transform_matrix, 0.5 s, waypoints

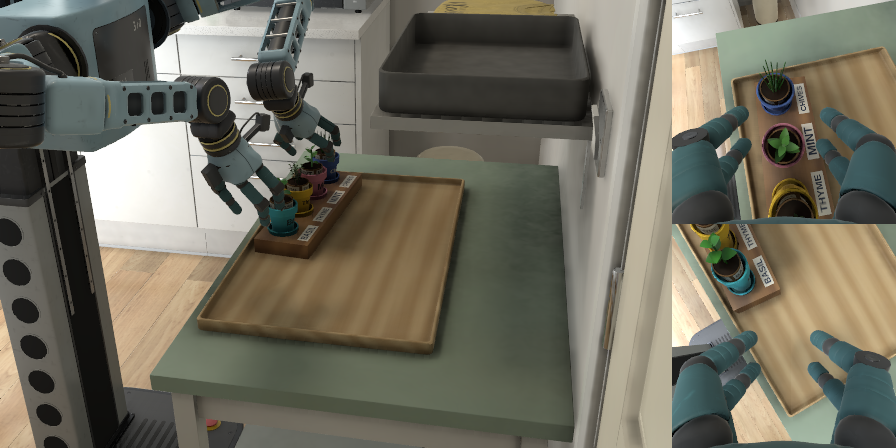R 376 -127 160, 21 36 -91, 87 -50 0, 50, tips 19 -33 131, 19 33 131, -19 33 131, -19 -33 131. L 388 203 138, 17 62 -77, 97 -26 1, 68, tips 18 43 131, 19 -42 131, -19 -43 131, -19 43 131. Base. Camera 768 -1251 712, -20 87 -45, 98 22 -2
right matrix: 0.454 0.866 0.211 0.376 0.786 -0.501 0.363 -0.127 0.420 0.001 -0.907 0.160; gripper: 0.050; thumb: 0.019 -0.033 0.131; index: 0.019 0.033 0.131; middle: -0.019 0.033 0.131; ring: -0.019 -0.033 0.131
left matrix: 0.193 0.967 0.168 0.388 0.745 -0.256 0.616 0.203 0.638 0.006 -0.770 0.138; gripper: 0.068; thumb: 0.018 0.043 0.131; index: 0.019 -0.042 0.131; middle: -0.019 -0.043 0.131; ring: -0.019 0.043 0.131
base: 0.000 0.000 0.000

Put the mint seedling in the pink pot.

right matrix: 0.454 0.866 0.211 0.376 0.785 -0.501 0.364 -0.127 0.420 0.000 -0.907 0.160
left matrix: 0.197 0.968 0.153 0.364 0.765 -0.250 0.594 0.161 0.613 0.000 -0.790 0.183; gripper: 0.070; index: 0.019 -0.042 0.132
